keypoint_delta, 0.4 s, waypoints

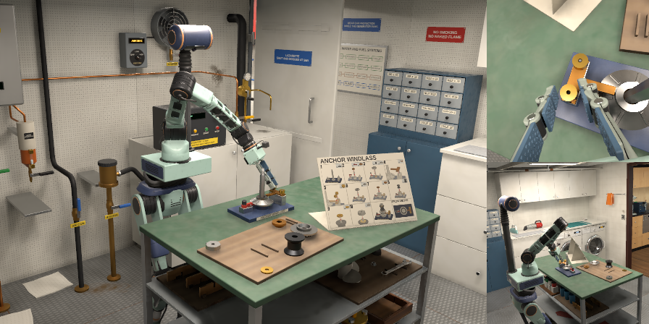R 148 675 2017, 55 81 -19, -33 0 -94, 35. Base. Camera 1640, 1 28 96, 100 -3 0

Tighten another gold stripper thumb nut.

R517492493470520510469519511
